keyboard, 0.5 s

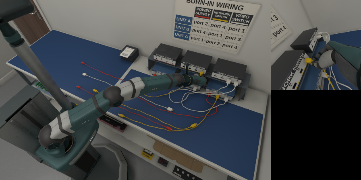R 327 803 712, 33 50 80, 86 20 -47, 0, tips 14 38 124, 17 54 126, 7 44 64. Base. Camera 1819, -8 78 62, 100 10 0

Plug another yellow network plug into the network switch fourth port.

> a2 r2 s13 e1 z10 thumb -1 -27 7 index -5 33 7 middle 0 -2 8 B 0 0 0.2
